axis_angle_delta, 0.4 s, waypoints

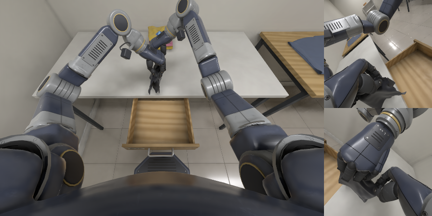R 604 21 970, 0 1 -100, -1 100 1, 0, tips 18 42 122, 19 57 126, 4 54 125, -12 47 122, -27 49 109. L 502 24 969, 0 -1 -100, 0 100 -1, 0, tips 16 -43 122, 19 -57 126, 4 -52 125, -12 -48 122, -28 -49 109. Base. Head 0 60. Camera 107 0 1345, 49 0 -87, 0 -100 0

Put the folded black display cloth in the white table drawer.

right position: -0.2 0.0 0.1; rotation: -0.02 -1.00 -0.03 0.3; thumb: 0.2 2.9 -1.5; index: 0.1 -2.3 -1.0; middle: 0.0 -1.0 -0.5; ring: 0.0 0.1 0.0; little: 0.0 0.1 0.0
left position: -0.3 0.0 0.2; rotation: 0.04 -0.95 0.32 0.3; thumb: 0.4 -2.8 -1.5; index: 0.0 2.2 -1.0; middle: 0.1 0.9 -0.5; ring: 0.0 0.0 -0.1; little: 0.0 0.0 0.0
base: -9.1 0.0 0.2
head: 0.1 -0.1
